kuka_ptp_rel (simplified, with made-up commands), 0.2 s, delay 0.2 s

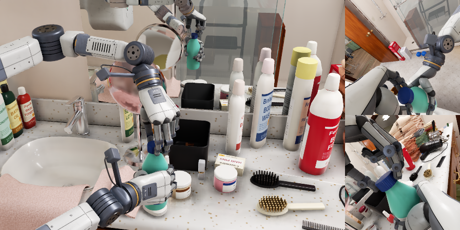R joints 51 -9 -71 54 -112 13 -127, 478 291 156, -20 91 -37, 98 22 0, 33, tips 16 25 122, 21 84 127, 4 63 125, -13 75 121, -27 81 109. L joints 105 68 -105 85 122 -58 -41, 487 270 249, 1 -6 -100, -63 78 -5, 34, tips 15 -21 124, 24 -70 126, 7 -69 125, -10 -40 66, -21 -39 60. Torso joints 628. Camera 634 -405 716, -13 86 -49, 99 15 0

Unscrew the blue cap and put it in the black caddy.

R: PTP_REL {A1 -0.05, A2 0.04, A3 0.20, A4 0.23, A5 -0.59, A6 0.20, A7 0.46}
R: GRIP(18.5)
L: PTP_REL {A1 8.36, A2 1.39, A3 -8.53, A4 8.37, A5 -14.69, A6 4.21, A7 27.03}
L: GRIP(16.0)
L: SET_thumb({thumb_x 1.2, thumb_y -12.4, thumb_z -2.9})
L: SET_index({index_x -0.8, index_y 6.5, index_z -1.4})
L: SET_middle({middle_x 0.2, middle_y 6.1, middle_z -2.2})
L: SET_ring({ring_x 0.1, ring_y 0.0, ring_z -3.1})
L: SET_little({little_x 0.7, little_y 0.0, little_z -3.1})
SET_torso({t1 -0.8})
